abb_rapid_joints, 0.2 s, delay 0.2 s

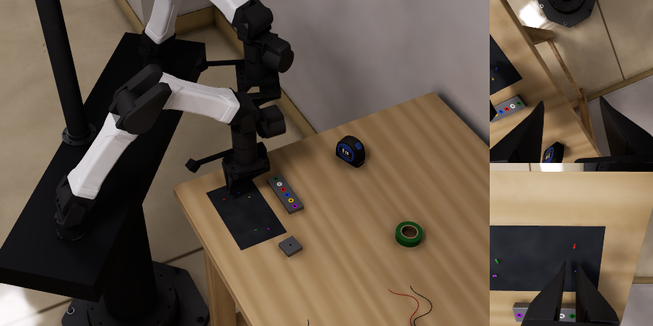R joints 36 38 85 55 91 1, 373 -78 38, 3 1 -100, -57 82 -1, 14. L joints 27 21 87 70 91 46, 354 118 141, 4 1 -100, -32 95 -1, 75. Camera 765 -1341 1497, -19 67 -72, 97 24 -3
T_ROB_R: MoveAbsJ [35.5,38.3,84.9,55.2,90.6,0.8], vmax, fine, tool0;
T_ROB_R: g_MoveTo 14.4;
T_ROB_L: MoveAbsJ [27.2,21.4,86.7,70.2,91.3,45.8], vmax, fine, tool0;
T_ROB_L: g_MoveTo 75.0;

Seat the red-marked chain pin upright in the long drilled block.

T_ROB_R: MoveAbsJ [36.1,41.7,82.6,58.9,90.6,-0.1], vmax, fine, tool0;
